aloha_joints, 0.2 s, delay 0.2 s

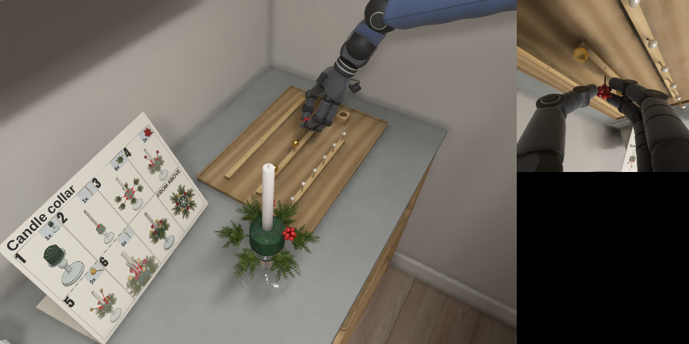R joints 70 67 -97 74 -41 14 -35, 817 -649 95, 34 30 -89, -70 71 -3, 16, tips 0 -20 176, 15 19 178, -15 18 178. Torso joints 919. Base. Camera 400 226 898, 38 -57 -73, -83 -56 0
[1.224, 1.171, -1.694, 1.287, -0.712, 0.247, -0.617, 0.10, 0.000, -0.020, 0.176, 0.015, 0.019, 0.178, -0.015, 0.018, 0.178, 0.919, 0.000, 0.000, 0.000]

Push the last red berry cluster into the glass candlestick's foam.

[1.228, 1.174, -1.692, 1.292, -0.717, 0.245, -0.616, 0.01, 0.000, -0.017, 0.175, 0.015, 0.015, 0.176, -0.015, 0.015, 0.177, 0.919, 0.000, 0.000, 0.000]
